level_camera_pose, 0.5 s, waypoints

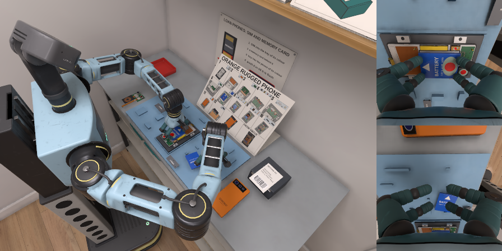R 96 827 462, -1 100 0, -79 0 -62, 21, tips 19 -19 109, 19 19 109, -19 19 109, -19 -19 109. L -55 856 648, 0 100 0, -79 0 -62, 55, tips 19 36 119, 19 -36 119, -19 -36 119, -19 36 119. Base. Camera 900, 0 78 63, 100 -1 0
R524707365499600500421500438021t500500500i500500500m500500500r500500500 L486714412500600500421500438055t500500500i500500500m500500500r500500500 B500500500

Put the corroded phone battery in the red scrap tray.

R524707366500600500421500438022 L486711413500600500423500436040t500493499i500510498m500511498r500490498
